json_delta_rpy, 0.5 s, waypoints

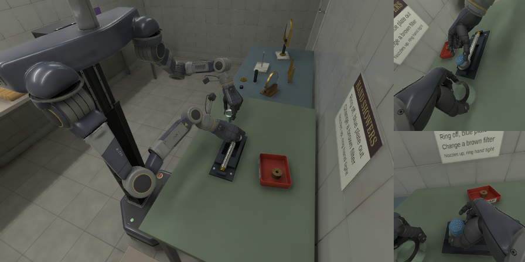R 481 165 83, 18 67 -72, 97 -26 1, 40, tips 16 8 125, 15 84 126, 6 43 70, -10 41 62, -22 40 56. L 421 284 73, 0 0 -100, -73 68 0, 34, tips 15 -13 124, 15 -81 125, 7 -44 66, -10 -40 59, -21 -39 54. Base. Camera 602 -474 702, -32 65 -69, 92 38 -6

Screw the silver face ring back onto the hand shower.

{"right": {"position": {"x": -5.3, "y": -82.2, "z": 0.9}, "rotation": {"roll": -1.1, "pitch": -7.5, "yaw": 17.1}, "grip": 0.16, "thumb": {"thumb_x": -0.5, "thumb_y": 17.2, "thumb_z": 0.1}, "index": {"index_x": 0.0, "index_y": -19.6, "index_z": 0.1}, "middle": {"middle_x": 0.0, "middle_y": 0.5, "middle_z": 3.6}, "ring": {"ring_x": 0.0, "ring_y": -0.8, "ring_z": 4.7}, "little": {"little_x": 0.7, "little_y": -0.5, "little_z": 3.8}}, "left": {"position": {"x": 20.9, "y": -40.6, "z": 49.3}, "rotation": {"roll": 0.1, "pitch": 0.1, "yaw": 28.7}, "grip": 0.20, "thumb": {"thumb_x": 1.8, "thumb_y": -22.5, "thumb_z": -4.0}, "index": {"index_x": 2.0, "index_y": 22.9, "index_z": -4.0}, "middle": {"middle_x": 0.0, "middle_y": -1.0, "middle_z": -3.5}, "ring": {"ring_x": -0.5, "ring_y": -1.4, "ring_z": -2.6}, "little": {"little_x": 0.0, "little_y": -1.0, "little_z": -2.3}}, "base": {"forward": 0.1, "left": 0.0, "turn_left": 0.0}}
